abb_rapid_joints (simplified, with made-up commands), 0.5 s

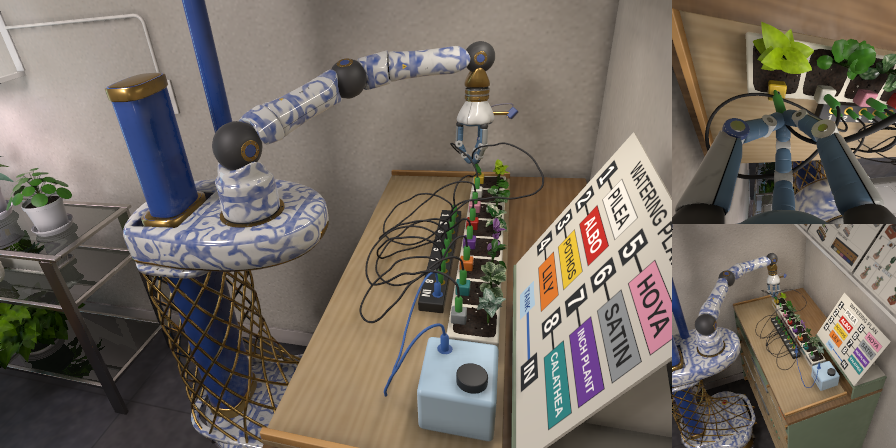R joints -60 76 -81 53 65 94 120, 565 308 138, -2 -14 -99, -39 -91 14, 0, tips 0 -7 145, 7 1 148, -7 3 148. Torso joints 582. Base. Camera 619 -920 661, -31 81 -50, 95 29 -11
MoveAbsJ [-59.9,76.0,-81.0,52.9,65.4,93.9,120.4], v10, fine, tool0;
g_MoveTo 0.0;
Set_thumb [0.0,-7.4,145.0];
Set_index [7.3,1.3,147.8];
Set_middle [-7.3,3.0,148.0];
Set_torso [582.4];
Set_base [0.0,0.0,0.0];

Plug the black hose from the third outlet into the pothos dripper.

MoveAbsJ [-61.0,75.8,-81.1,54.4,65.1,93.7,120.2], v20, fine, tool0;
g_MoveTo 0.6;
Set_thumb [0.0,-5.4,144.0];
Set_index [-3.6,-2.7,141.7];
Set_middle [3.7,-2.0,142.0];
Set_base [0.1,0.1,0.0];
